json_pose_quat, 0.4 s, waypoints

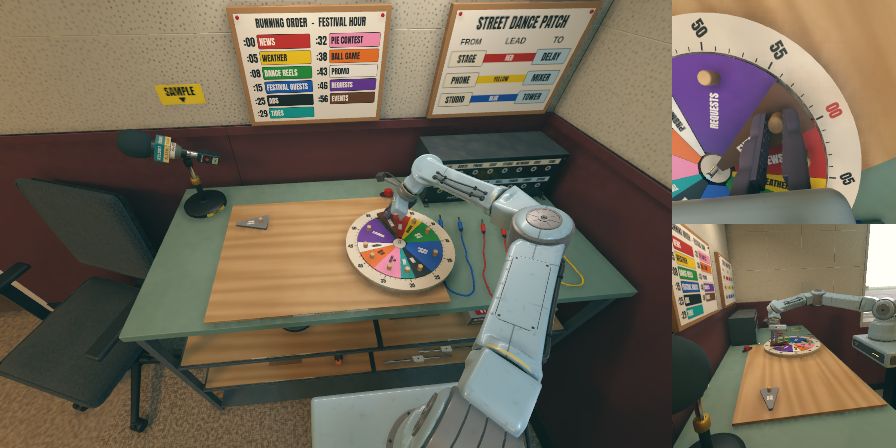R 694 -60 75, 15 44 -89, 94 -33 -1, 12. Camera 21 177 702, 71 -7 -71, -9 -100 0
{"arm": {"position": [0.694, -0.060, 0.075], "rotation": [0.140, -0.793, -0.560, -0.191], "gripper": 0.012}}

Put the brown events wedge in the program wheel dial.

{"arm": {"position": [0.695, -0.060, 0.070], "rotation": [0.139, -0.794, -0.560, -0.190], "gripper": 0.000}}
